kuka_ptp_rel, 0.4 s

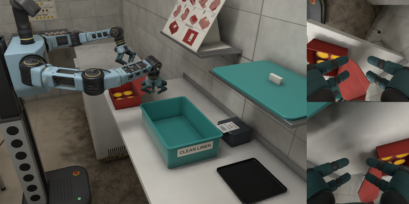R joints 83 35 -80 58 102 -73 -139, 644 -187 970, 18 43 -89, -93 37 -1, 32, tips 19 -24 110, 19 23 110, -19 23 110, -19 -23 110. L joints 77 44 -67 81 -95 82 58, 597 197 999, 22 -30 -93, 90 42 7, 35, tips 18 26 110, 19 -25 110, -19 -25 110, -19 26 110. Torso joints 696. Base. Camera 233 -1380 1602, 28 83 -48, 94 -33 -1

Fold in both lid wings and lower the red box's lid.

R: PTP_REL {A1 0.06, A2 0.14, A3 0.01, A4 0.29, A5 -0.04, A6 -0.01, A7 0.17}
R: GRIP(35.4)
L: PTP_REL {A1 0.45, A2 -4.90, A3 -0.37, A4 -8.08, A5 -0.22, A6 -0.94, A7 -1.75}
L: GRIP(34.9)
